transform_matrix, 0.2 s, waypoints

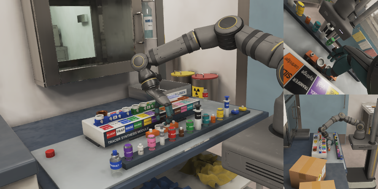R 448 135 836, 9 0 -100, -100 2 -9, 32, tips 12 17 105, 21 62 105, 5 62 105. Base. Camera -170 691 1145, 77 -59 -25, -62 -78 -7
matrix: -0.022 -0.996 0.091 0.448 -1.000 0.023 0.000 0.135 -0.002 -0.091 -0.996 0.836; gripper: 0.032; thumb: 0.012 0.017 0.105; index: 0.021 0.062 0.105; middle: 0.005 0.062 0.105
base: 0.000 0.000 0.000

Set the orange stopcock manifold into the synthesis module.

matrix: -0.024 -0.996 0.091 0.447 -1.000 0.024 -0.001 0.135 -0.002 -0.091 -0.996 0.825; gripper: 0.033; index: 0.020 0.062 0.105
